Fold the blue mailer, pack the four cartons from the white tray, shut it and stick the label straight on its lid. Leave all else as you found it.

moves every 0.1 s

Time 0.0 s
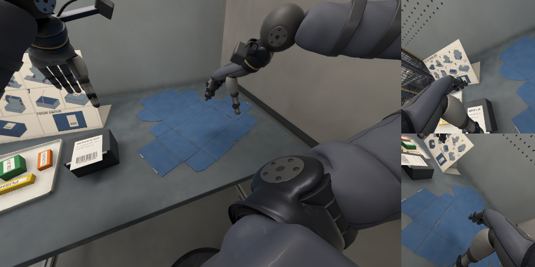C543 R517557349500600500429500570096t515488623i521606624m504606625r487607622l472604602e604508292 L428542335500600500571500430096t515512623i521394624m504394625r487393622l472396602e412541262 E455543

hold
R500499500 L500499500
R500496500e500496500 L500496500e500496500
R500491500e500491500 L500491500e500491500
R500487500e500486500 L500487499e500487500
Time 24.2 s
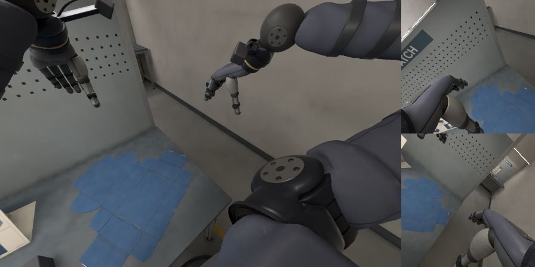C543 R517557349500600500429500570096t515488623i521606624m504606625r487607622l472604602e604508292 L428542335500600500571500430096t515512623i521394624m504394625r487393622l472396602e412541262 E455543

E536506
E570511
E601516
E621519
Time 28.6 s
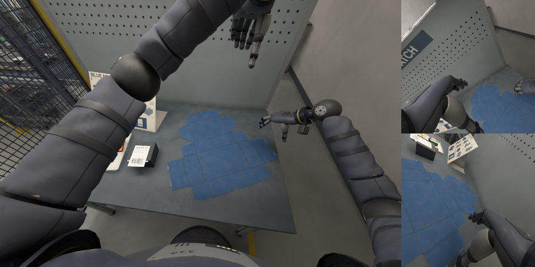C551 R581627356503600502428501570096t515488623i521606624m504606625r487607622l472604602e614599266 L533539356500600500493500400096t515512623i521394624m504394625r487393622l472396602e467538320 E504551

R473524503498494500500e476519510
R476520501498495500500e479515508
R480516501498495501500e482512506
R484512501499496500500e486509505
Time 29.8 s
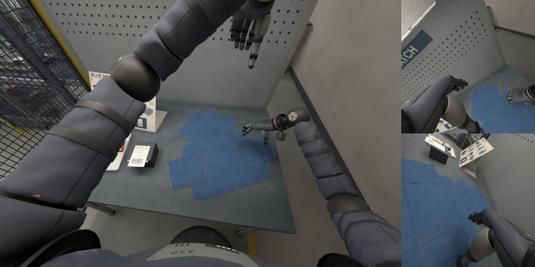C551 R567639357502600498421503561096t515489623i521604625m504605625r488605622l472603603e602608271 L533540356500600500492500400096t515511624i521396625m504395625r488395622l472397603e467539320 E504551

R500503500t500507502i500497501m500498500r500494500l500496502 L490528494500504500500t500493502i500503501m500502500r500506500l500504502e473510508
R499505500t500503500i500499500m500499500r500499500l500502499 L484541493500506500500t500497500i500501500m500501500r500501500l500498499e460513509
R499506500t500503500i500498500m500499500r500497500l500499501 L480551491499508500500t500498500i500502500m500501500r500503500l500501501e450511507
R499506499t500513501i500491501m500493500l500496502 L478556489499508500500t500487501i500509501m500507500l500504502e449509504
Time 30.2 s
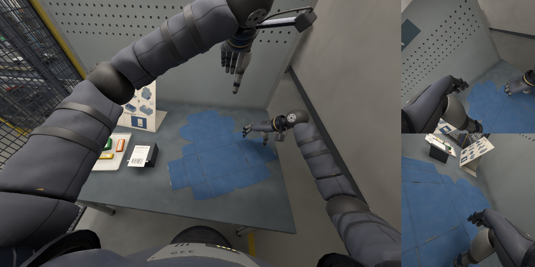C551 R567641357502600498421503561086t515497625i521597626m504599625r488598622l472600605e602608270 L526560352500600500483500402087t515503625i521403626m504401625r488402622l472400605e450544323 E504551

R500506500t500501500i500499500m500498500r500498500l500501499 L479556489499508500500t500499500i500501500m500502500r500502500l500499499e451507500
R500508500t500501500i500501500m500499500r500498500l501498501 L480557488499509500500t500497500i500501500m500501500r500502500l501502501e460519499
R500509499t500512500i500494500m500496500r500499500 L480556489499509500500t500487500i500507500m500504500e465532496
R501508500t500499500i500501500m500499500l500496502 L480556489499508500500t500501500i500499500m500501500l500504502
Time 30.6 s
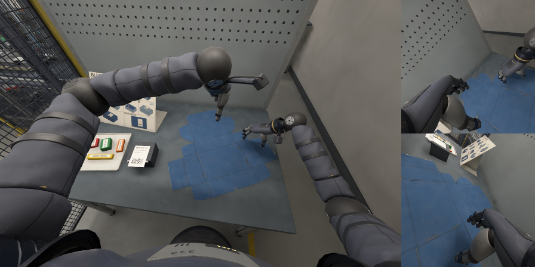C551 R567645357502600498421503561072t515507626i521593626m504595625r488595622l472597606e601609270 L517586347499600500470500405071t515492626i521409626m504405625r488405622l472403606e432552323 E504551

R500510500t500511500i500495500m500496500 L479557489499508500500t500490500i500505500m500505500e470540490
R499509500t500492499i500502499m500499500 L479556490499509500500t500509499i500497499m500500499
R499509500t500494499m500499500 L480557490499508500500m500501500
R500508500m500501500 L480556489499508500500m500499500
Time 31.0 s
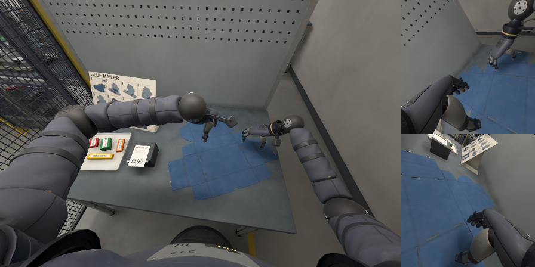C551 R567649357502600498421503561077t515502625i521594625m504594625r488595622l472596607e600610269 L508611342499600498458498409078t515498625i521406625m504406625r488405622l472404607e419569317 E504551

R500508499 L480556488500508500500
R500507499 L480556489500508500500e474522480
R500506500 L480557489500509500500e476519480
R500505500 L480556490500508500500e478519479
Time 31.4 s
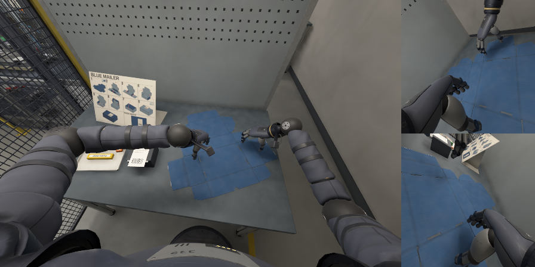C551 R567652357502600498421503561080t515500625i521594625m504594625r488595622l472596607e600611269 L499636337499600498446498416080t515500625i521406625m504406625r488405622l472404607e407579309 E504551

R500504500 L480553490499507500500e482518480
R500503500 L484543491499506500500e486513484
R500504500 L488532494500505500500
L494517497
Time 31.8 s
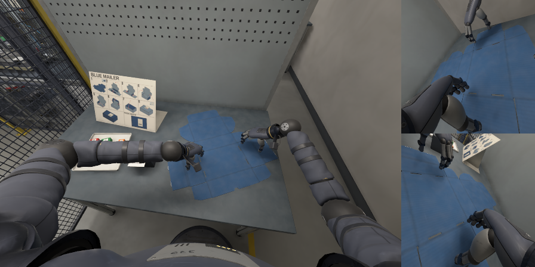C551 R567654357502600498421503561080t515500625i521594625m504594625r488595622l472596607e599611268 L493653334498600498439497421080t515500625i521406625m504406625r488405622l472404607e401586301 E504551

hold
L500500500500500500500
hold
R500501500 L500500500
R500508500 L500507500
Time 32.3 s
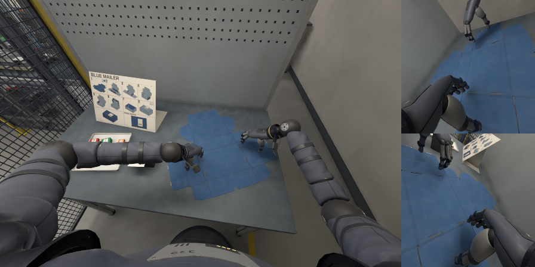C551 R567654357502600498421503561080t515500625i521594625m504594625r488595622l472596607e599612268 L492654334498600498439497421080t515500625i521406625m504406625r488405622l472404607e401586301 E504551

R500516500 L500515500
R500517500 L500518499
R499515500 L500516499
R499514499 L500514500
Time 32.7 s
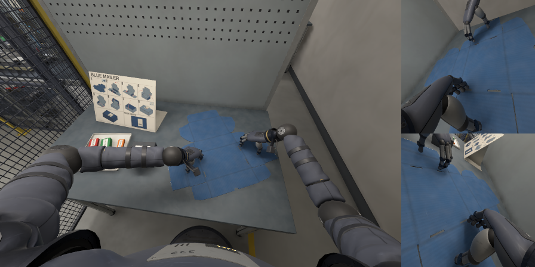C551 R566661357502600498421503561080t515500625i521594625m504594625r488595622l472596607e597613268 L492662334498600498439497421080t515500625i521406625m504406625r488405622l472404607e402590299 E504551

R500512499 L500512500
R501507500 L500507500
R500502500
R500502500 Lm500499501
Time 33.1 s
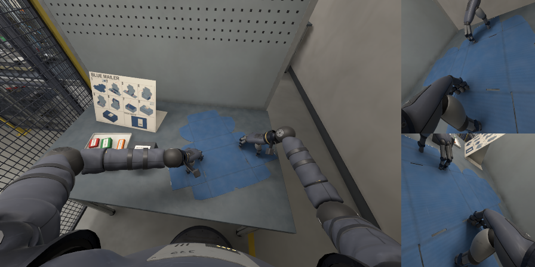C551 R566664357502600499421502561079t515500625i521594625m504594625r488595622l472596607e597614268 L493664334499600499439498421079t515500625i521406625m504407625r488405622l472404607e403591299 E504551

Lm500499501
Lm500498501
R501501499 L500503500
R503501498499501500500 L500502502499502500500
R505501497499503500500 L501502505499504501500
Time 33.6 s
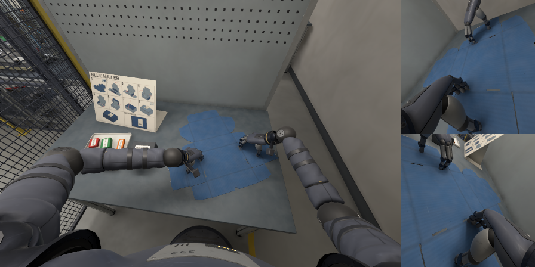C551 R567664357502600498421502562080t515500625i521594625m504596625r488595622l472596607e597614267 L493663335499600499437498422079t515500625i521406625m504408625r488405622l472404607e403591299 E504551

R507501495500505500500 L502502508499505501500m500496501
R508502492500507499500 L503503511499507501500
R509501491499509499500m500498500 L504502513499508500500m500494501e506488512
R510501490499509500500 L505502515499509500500m500493500e508487513
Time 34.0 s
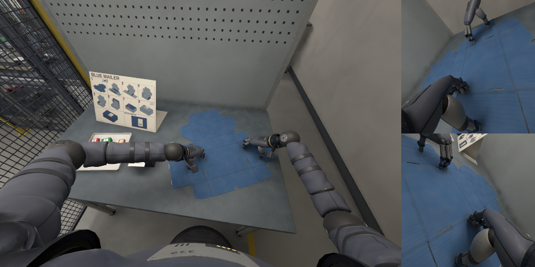C551 R571664353502600498429503571080t515500625i521594625m504595625r488595622l472596607e599615262 L494664340499600499429498429079t515500625i521406625m504409626r488405622l472404607e404588303 E504551

R510502490500510500500 L506502516499510501500m500492500
R510501489500510500500 L508502516499511501500
R510501488499510500500 L508502516499510500500m500493500
R509501489499510500500 L508502515499509500500m500492500
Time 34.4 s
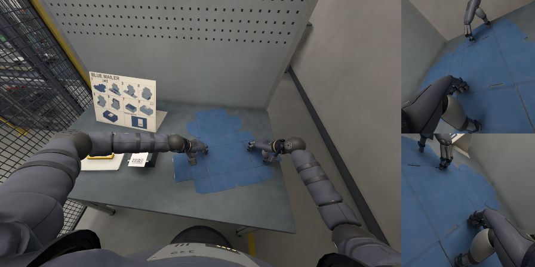C551 R575664348501600498441502581080t515500625i521594625m504594625r488595622l472596607e602616254 L497664347498600498419498441080t515500625i521405625m504407625r488405622l472404607e409583308 E504551

R507501491500509500500 L507502514500509500500
R505501492500507500500 L507502512500508501500
R505501493499506500500 L506501510500507501500
R503501495499504500500 L504501507499505500500
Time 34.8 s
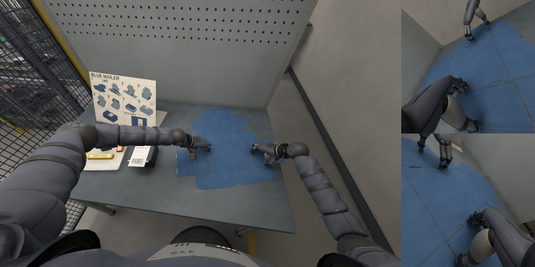C551 R577664344501600498450502586080t515500625i521594625m504594625r488595622l472596607e603617248 L500664351498600499413498450081t515500625i521405625m504405625r488405622l472404607e414578313 E504551

R502501497500503500500 L503501505i500501500
R501498499 L502498502500501500500
R500493500 L501494501
R500484501 L500485500m500498500
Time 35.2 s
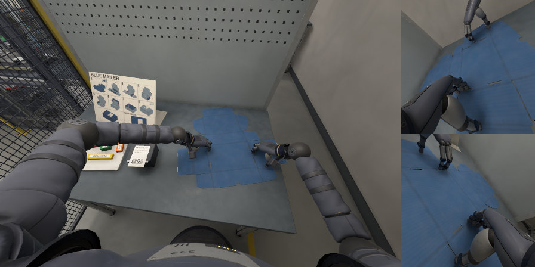C551 R577662343501600498451502587080t515500625i521594625m504594625r488595622l472596607e603617246 L500662352498600499412498452083t515500625i521406625m504400625r488405622l472404607e415577313 E504551

R500478500 L500478500m500503500e495483504
R500483499 L500483500m500505500e498487504
Lm500505500e499496501
hold
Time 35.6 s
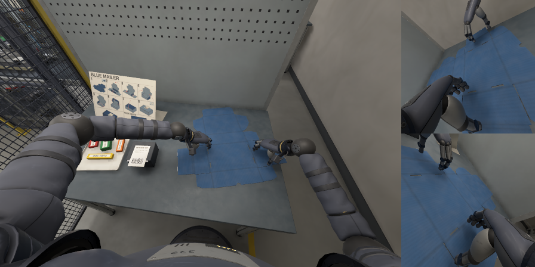C551 R578656343501600498451502587080t515500625i521594625m504594625r488595622l472596607e605616247 L500656352498600499412498452080t515500625i521406625m504405625r488405622l472404607e413572314 E504551

hold
hold
R498506507501500500500 L500507499
R498513514502500501500 L499514499501500498500
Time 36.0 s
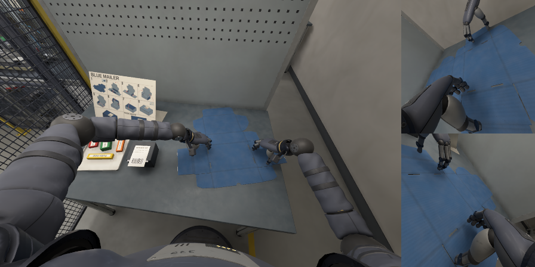C551 R577658346501600499451501587080t515500625i521594625m504594625r488595622l472596607e604616248 L500658352498600499412498452080t515500625i521406625m504405625r488405622l472404607e414573314 E504551

R499516512 L499516500
R499516506 L499514501
R500514502 L501512500
R500512500 L501510499
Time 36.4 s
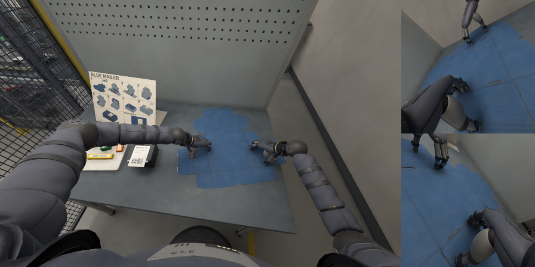C551 R577664348500600500451500587079t515500625i521594625m504593625r488595622l472596607e602617250 L501664352500600500412500452079t515500625i521406625m504407625r488405622l472404607e415577313 E504551

R499508498 L500506499500501500500
R499507496499501500500m500501501 L499506500
R499507493499503500500 L499506502499503501500
R498507490499504500500 L498506502499504501500
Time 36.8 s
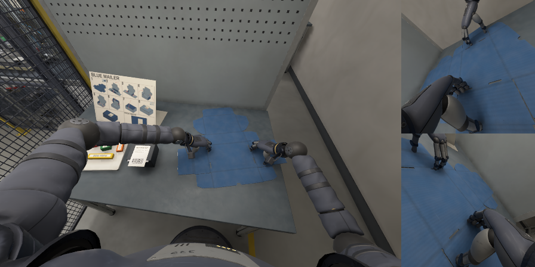C551 R577664347500600501454499589080t513501625i521594625m503596625r488595622l472596607e601618249 L501664353501600500411501455080t517501625i521406625m504408625r488405622l472404607e416577314 E504551

R497507487499505500500t503498500 L497506503500505501500m500497501
R497507485499506500500 L497505504500506501500t497499499
R496507485499507500500t504498500 L497506505499507501500t496499499m500496501
R496507484498507501500t505496499m500498500 L498506505499507501500t496500499e506497503
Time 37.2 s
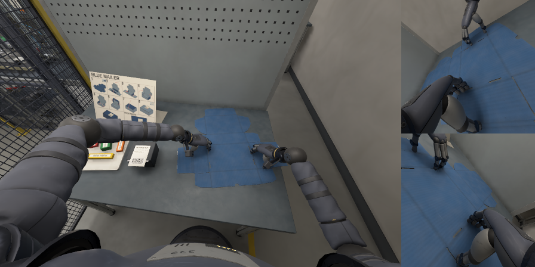C550 R575664342501600501462499593078t512501625i521594625m504595625r488595622l472596607e601619243 L500664355501600501407501463079t515500624i521406625m504406625r488405622l472404607e417575315 E504551

R496507484498507501500t506496499m500498500 L498505505499507501500e505500502
R496507486499506500500t506495499 L499505505499507501500t498501500e504505500
R496507487499506500500 L499505504499506501500
R497507489499505501500t505494500 L499505502499505501500
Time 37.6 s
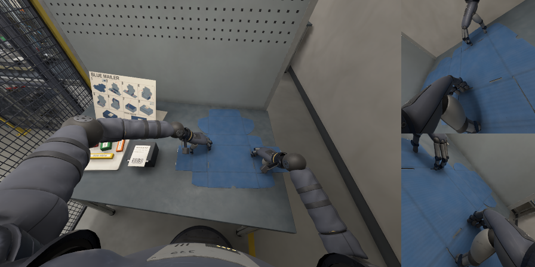C551 R574664337500600501471499596078t514501624i521594625m504594625r488595622l472596607e599621237 L500664356501600501404501472080t514500624i521406625m504405625r488405622l472404607e418576315 E504551

R498507491499503501500m500500501 L499505502499503501500t500501500
R499507494498502500500 L499505501499502501500t500501501m499498501
R499505496t504494500 L499504501
R499502496 L498503501
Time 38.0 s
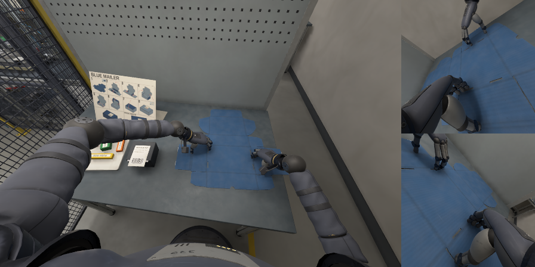C551 R573664335500600501473499596079t516500625i521594625m504594625r488595622l472596607e598622235 L500664357501600501403501474080t514500625i521406625m504405625r488405622l472404607e418577315 E504551

R500498497499501500500 L498499500t501501500
R500492499t499500500 L498493500t501502500m500499501
R500482500t497503500e501498503 L500483501t501496501i500503501m500503500
R500477500t497504500e502497504 L500477500t501488501i500507501m501505499
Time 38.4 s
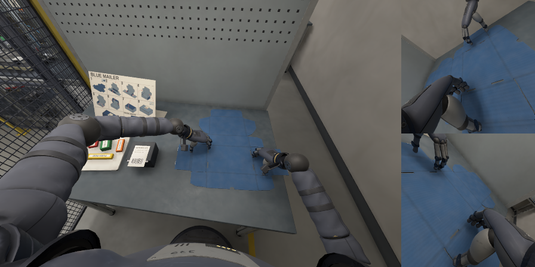C551 R573659334500600500474500596082t517497624i521594625m504594626r488595622l472596607e598621234 L500659356500600500403501474078t515500625i521407626m504406626r488405622l472404607e417574315 E504551

R500484500t498503500m500501499e502498503 L500484499t500500499i500499500m500501499
L500495499t500498500i500501500
Lt500507499i500495499
hold
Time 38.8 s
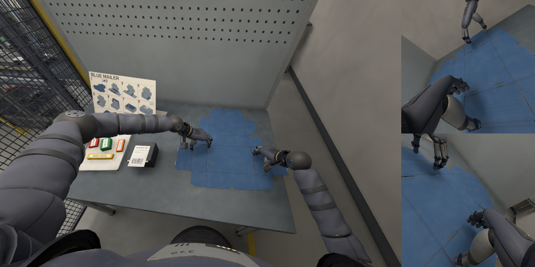C551 R573656334500600500474500596080t516499624i521594625m504595625r488595622l472596607e599621235 L500656356500600500403500474077t515498625i521407626m504406625r488405622l472404607e416572315 E504551

hold
Lt500503499i499498500m500506499r500501500
Lt500505499i497495500m500526491r500517498l501508503
Lt500509499i496491499m501541474r501545480l504533501
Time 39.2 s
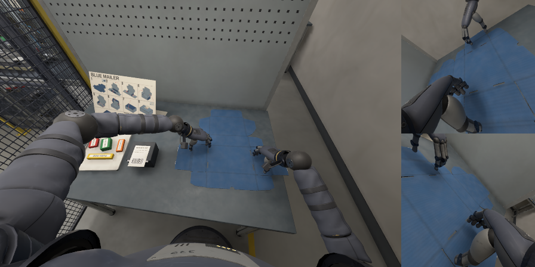C551 R573656334500600500474500596080t516499624i521594625m504595625r488595622l472596607e599621235 L500656356500600500403500474076t515503624i519402625m504423620r488416621l472409608e416572316 E504551

Lt500510499i495491499m502540458r502551456l507554481
Lm502525460r502534450l506547456
Lr501512469l502521455
Lr501501489l500503473
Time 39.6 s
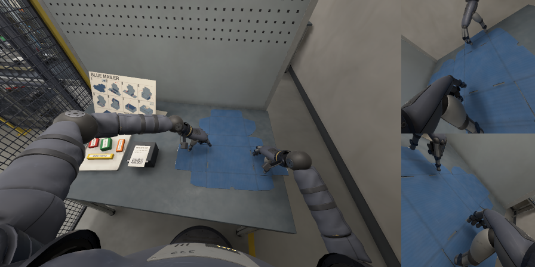C551 R573656334500600500474500596080t516499624i521594625m504595625r488595622l472596607e599621235 L500656356500600500403500474071t515512623i515396624m506456576r490460571l478462566e416572315 E504551

Lm500500497r501500498l500499492
Lr500499495l501500496
Rt499499500i499502500m500494500r500498500 Lm500500499
Rt499495500i497506500m500474492r500483498l501492503 Lr500500498
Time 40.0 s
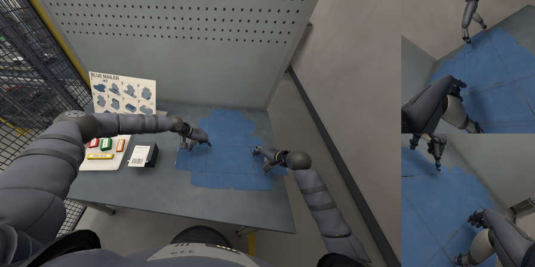C551 R573656334500600500474500596080t515499624i521596625m504591625r488594622l472595607e599621235 L500656356500600500403500474071t515512623i515396624m506456574r490460566l479461560e416572315 E504551

Rt500491499i496509499m501458474r501455480l504467501 Lr500500499
Rt500490499i495508499m502460458r502449456l507446481
Ri497505499m501475460r502466450l506453456
Rr501489468l502479455
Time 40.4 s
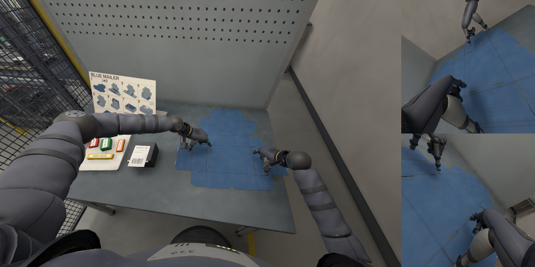C551 R573656334500600500474500596072t515488623i516605624m506545581r490540575l479537578e599621235 L500656356500600500403500474071t515512623i515396624m506456574r490460566l479461560e416572315 E504551

Rl500497473
Rm500499496r500500498l500501492
Rr501500498l501500498
Rt500504501i499496501r500500496l501500497 Lt500499500i500502500
R501500503500498500500t500514501i499485501r500500497 L499500502500499500500t500491501i500510501
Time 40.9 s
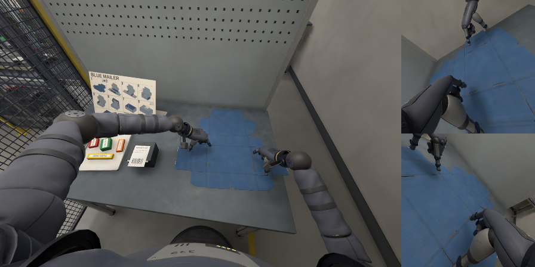C551 R573656334500600500474500596070t515489623i515605624m506543574r490540568l479539561e599621235 L500656356500600500403500474070t515512623i515397625m506456574r490460566l479461560e416572315 E504551

R503501508501496501500t500516500i500483498l500500498 L498501506500498499500t500487501i500512500
R505501514502494501500t500513497i500487495 L498502509501498498500t500486499
R507501518502492501500t500510491i501487484 L498502510501497498500t500488494i500509490
R508502521502490502500t501511484i501490485 L497501512501496498500t500488486i501513482
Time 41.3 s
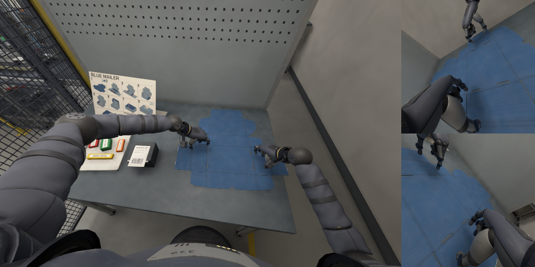C551 R575657340499600502465498594042t515507621i515584619m506543574r490540566l479539560e601619240 L499657360502600501404503471047t515495623i515412623m506456574r490460566l479461560e416573315 E504551

R509502524503488502500t501509486i500497492 L497502513501496497500t501489484
R510502525503488502500t500504491i500499496 L496503515501496497500t501492495i500502499
R510502526503488502500t499501500i500499499 L495503517502495497500t500499498i500499499
R509502526503488502500t499499501i500500499 L496503518502494496500t499497499i500504498
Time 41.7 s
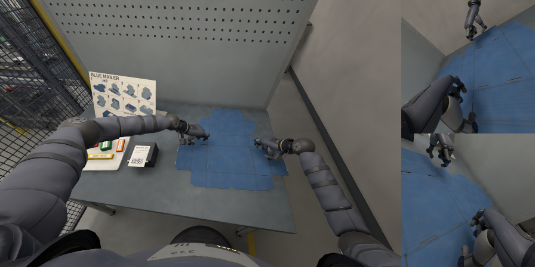C551 R579658351495600505448493585030t516515608i516578608m506543574r490540566l479539560e604616251 L497658366507600503407507464031t516485611i516420613m506456574r490460566l479461560e416577314 E504551

R510502527504488503500t500503499i500498500r500500499 L495503518502494496500t500490496i502512493m500500497r500500497l500500498
R509502527504487503500t500501498i500500499 L496502517502495496500t501483495i503516493l500500497
R510502526503487502500i500500499 L496502517502495497500t500502498i499496500m500500501r500500501l500500501e504506499
R510502525503488501500 L497503515501496497500t500508499r500500502l500500502e505504500
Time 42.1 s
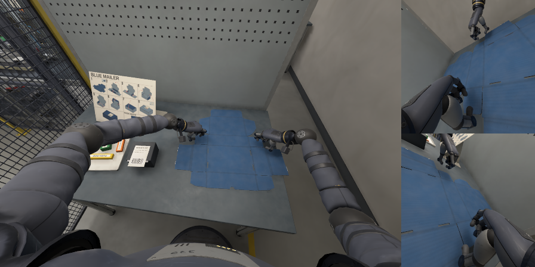C551 R583659363490599508433487573029t516516607i516577607m506543574r490540566l479539559e602611265 L496659374512599506411514457014t516473607i518433605m506457572r490460564l479461558e417581313 E504551

R509503525503489501500 L497502513501496497500i498489503l500500502e504507499
R508502522503490501500 L497502511501496498500
R506501518503491501500 L497501509501497498500
R505501513502493501500 L498501507501498498500
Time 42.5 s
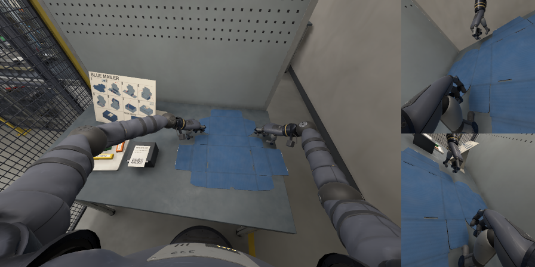C551 R587660373486598511423482561029t516516607i516578607m506543574r490540566l479539559e598604280 L494660379515598508414517453030t516484607i516422608m506457575r490460566l479461560e418583312 E504551

R504501510501495501500 L499501506501498499500
R502500506 L499501503
hold
hold
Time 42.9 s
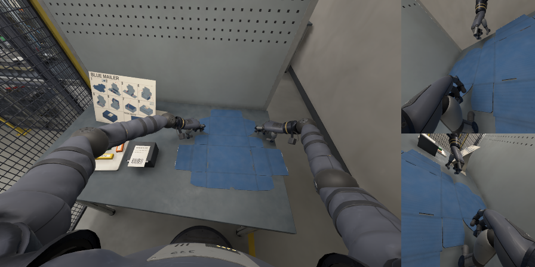C551 R587660376484598511420481557029t516516607i516578607m506543574r490540566l479539559e595600286 L494660381516598509415518451030t516484607i516422608m506457575r490460566l479461560e419584311 E504551

hold
hold
hold
Le500509496
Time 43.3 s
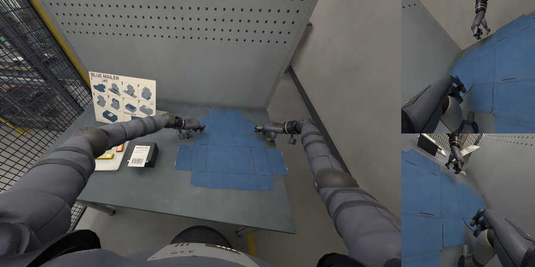C551 R587660376484598511421481558029t516516607i516578607m506543574r490540566l479539559e596600286 L494660381516598509415519451030t516484607i516422608m506457575r490460566l479461560e419584312 E504551

Le500517491
L500500500e501519490
R500500500 Le503519490
Le504519489
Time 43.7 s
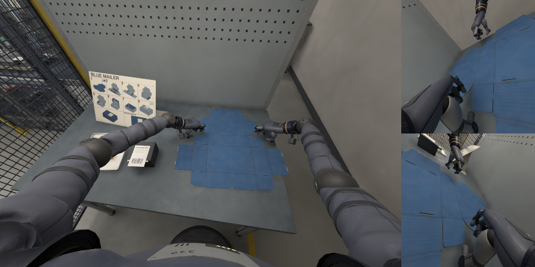C551 R588660376485598511421481558029t516516607i516578607m506543574r490540566l479539559e596600286 L494660381516598509415519451030t516484607i516422608m506457575r490460566l479461560e420592308 E504551

Le505518489
Le507518489
Le509519488
Le510518488
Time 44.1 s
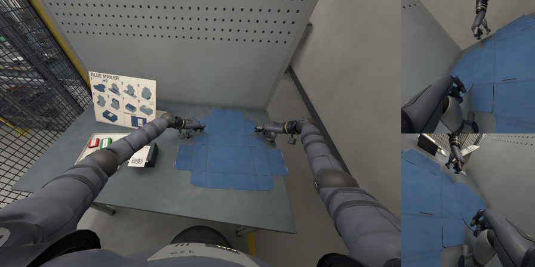C551 R588660376484598511421481558029t516516607i516578607m506543574r490540566l479539559e596600286 L494660381516598509415519451030t516484607i516422608m506457575r490460566l479461560e423600303 E504551

Le512517489
Le514517489
Le516516489
Le518515489
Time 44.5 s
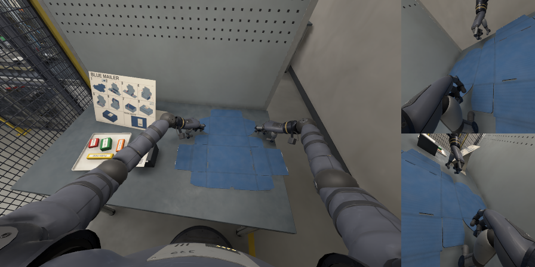C551 R588660376484598511421481558029t516516607i516578607m506543574r490540566l479539559e596600286 L494660381516598509415519451030t516484607i516422608m506457575r490460566l479461560e429608298 E504551

Le519513489
L500500500500500500500e520512490
L500500500e520510492
Le512505495
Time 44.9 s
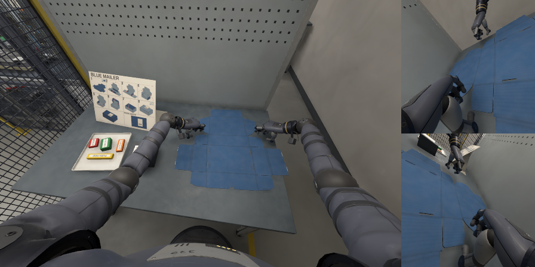C551 R588660376484598511421481558029t516516607i516578607m506543574r490540566l479539559e595600286 L494660381517598509415519451030t516484607i516422608m506457575r490460566l479461560e438613294 E504551

hold
hold
R500508500 L499508500
R500517500 L500517500
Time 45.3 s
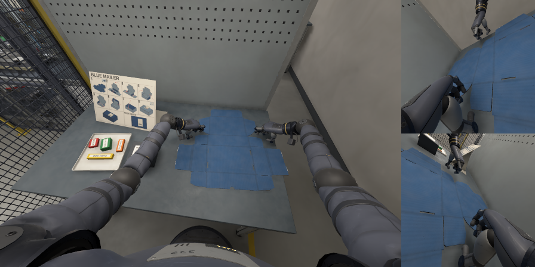C551 R588662376484598511421481558030t516516607i516578607m506543574r490540566l479539559e595600287 L494663381516598509415519451030t516484607i516422608m506457575r490460566l479461560e439613294 E504551

R500520500 L501520500
R500518500 L500517500
R500510500 L500510500
hold
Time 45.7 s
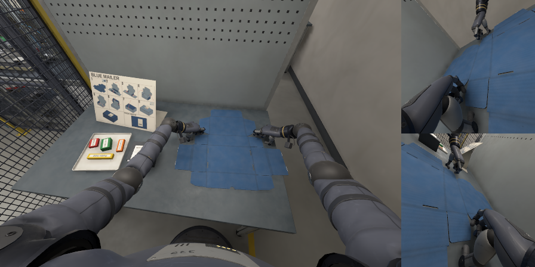C551 R588668377484598512421481558029t515517607i516578607m506543574r490540566l479539559e592597292 L494668382516598510415519451029t516483607i516422608m506457575r490460566l479461560e441613294 E504551

Rt501499500
hold
R500503500t502499500
R496503500 L503504499
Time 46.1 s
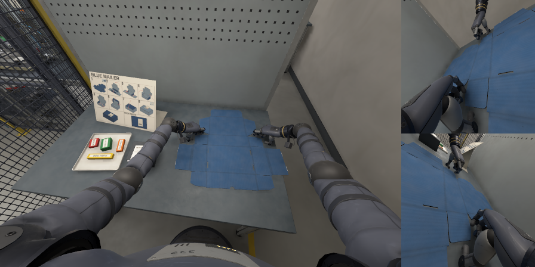C551 R588668377485598511421481558029t515516607i516578607m506543574r490540566l479539559e592597292 L494668382516598509415518451029t516483607i516422608m506457575r490460566l479461560e441613294 E504551

R493503500 L507504499t500501501
R492503500 L509504499
R492503500 L508504499t501501501
R493503500 L507504499
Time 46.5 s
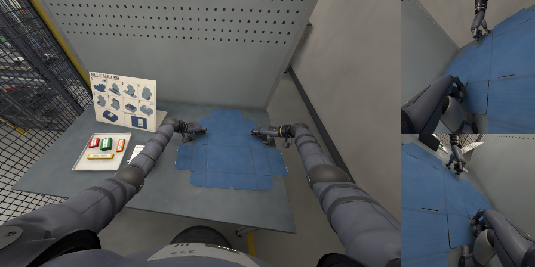C551 R585668377485598511420481558030t515515607i516578607m506543574r490540566l479539559e591599291 L497667382515598510415518451031t514485607i516422608m506457575r490460566l479461560e442613295 E504551

R493502500 L507504499t503501500
R494499501 L507501499t503500500
R494496501t504502499 L506497499t504499500
R494492501 L506493499t505498499
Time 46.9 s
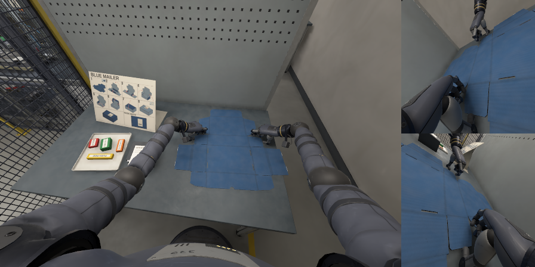C551 R584666376485598511420482558032t514514608i516578607m506543574r490540566l479539559e592600288 L497667381515598509414518451033t514487608i516422608m506457575r490460566l479461560e442613294 E504551

R494489499t505503498 L506489498
R493487499501500502500 L506487497501500497500t505496498
R492487500503500505500t505504498 L507486497502500495500t505495498
R491486500505500508500 L509485498504499492500t506495498
